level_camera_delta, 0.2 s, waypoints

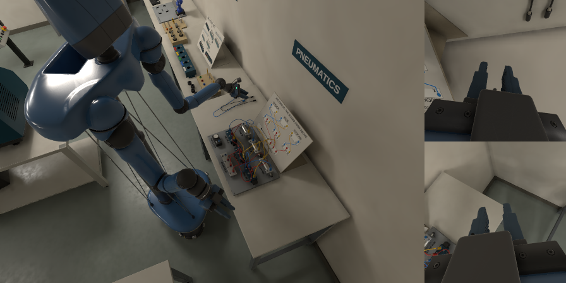R -24 917 293, 67 65 -37, -49 0 -87, 26. L 125 1177 1201, 78 62 7, 3 -16 99, 26. Base. Camera 2134, -8 82 57, 100 10 0

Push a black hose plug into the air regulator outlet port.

R500500500 L520520544488482494500 B500500500
